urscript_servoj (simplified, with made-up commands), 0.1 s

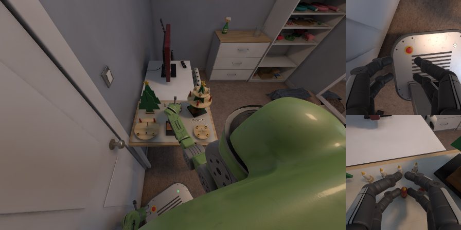R joints 10 -1 29 64 -15 -59 148, 636 -393 835, 58 -50 -64, -66 -76 0, 4, tips 18 -9 147, 18 10 147, -18 14 147, -18 -12 147. L joints -3 -32 26 39 18 -35 88, 155 173 480, 5 -8 -100, -11 -99 8, 39, tips 18 28 147, 18 -28 147, -18 -28 147, -18 28 147. Torso joints 735. Base. Head -31 53. Camera 95 -39 1573, 51 -31 -80, -52 -86 0
right: servoj([0.1678, -0.0139, 0.5076, 1.1141, -0.2591, -1.0350, 2.5840])
right: rq_move(248)
right: set_thumb([0.018, -0.009, 0.147])
right: set_index([0.018, 0.010, 0.147])
right: set_middle([-0.018, 0.014, 0.147])
right: set_ring([-0.018, -0.012, 0.147])
left: servoj([-0.0541, -0.5612, 0.4560, 0.6726, 0.3145, -0.6045, 1.5321])
left: rq_move(175)
left: set_thumb([0.018, 0.028, 0.147])
left: set_index([0.018, -0.028, 0.147])
left: set_middle([-0.018, -0.028, 0.147])
left: set_ring([-0.018, 0.028, 0.147])
set_torso([0.735])
set_base([0.000, 0.000, 0.0000])
set_head([-0.5440, 0.9257])

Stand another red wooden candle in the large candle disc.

right: servoj([0.1646, -0.0395, 0.5464, 1.1512, -0.2218, -1.0886, 2.5659])
right: rq_move(255)
right: set_thumb([0.018, -0.006, 0.146])
right: set_index([0.018, 0.007, 0.146])
right: set_middle([-0.018, 0.013, 0.147])
right: set_ring([-0.018, -0.012, 0.146])
set_base([0.000, 0.000, 0.0001])
set_head([-0.5419, 0.9259])
